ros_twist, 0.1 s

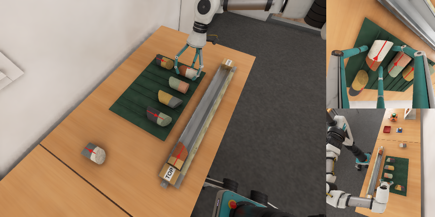R 546 -489 28, 3 25 -97, 14 96 25, 84, tips 0 -51 200, 41 24 200, -41 24 200. Base. Camera 445 49 584, 21 -46 -86, -92 -39 -1

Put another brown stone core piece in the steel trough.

twist: {linear: {x: 0.000, y: 0.000, z: 0.000}, angular: {x: 0.00, y: 0.00, z: 0.00}}
gripper: {position: 0.055}
thumb: {thumb_x: 0.000, thumb_y: 0.040, thumb_z: 0.010}
index: {index_x: -0.050, index_y: -0.020, index_z: 0.010}
middle: {middle_x: 0.020, middle_y: -0.010, middle_z: 0.020}
cmd_vel: {linear: {x: 0.000, y: 0.000}, angular: {z: 0.00}}
